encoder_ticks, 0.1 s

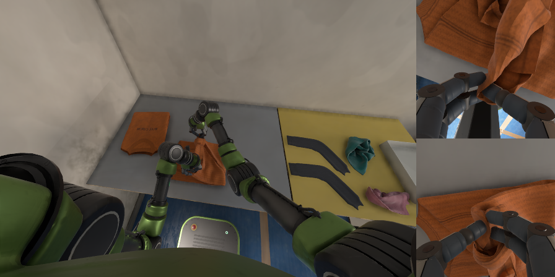R joints -30 36 67 31 -82 124, 597 134 132, 0 -5 -100, -5 -100 5, 0, tips 0 -7 141, 12 9 144, -12 11 145. L joints -7 -13 132 34 -100 126, 369 132 133, -2 5 -100, 29 -95 -5, 0, tips 0 4 140, 12 -8 144, -12 -6 144. Torso joints 660. Base. Head 8 56. Camera 104 9 854, 55 8 -83, 14 -99 0
1706,2457,2810,2397,1114,3460,0,0,-7,141,12,9,144,-12,11,145,1972,1901,3547,2437,913,3476,0,0,4,140,12,-8,144,-12,-6,144,660,0,0,2048,2139,2685

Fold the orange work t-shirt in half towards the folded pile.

1707,2456,2813,2398,1113,3460,0,0,13,129,12,-8,135,-12,-9,135,1971,1901,3547,2436,913,3477,0,0,-15,129,12,11,134,-12,10,135,660,0,0,2048,2140,2685
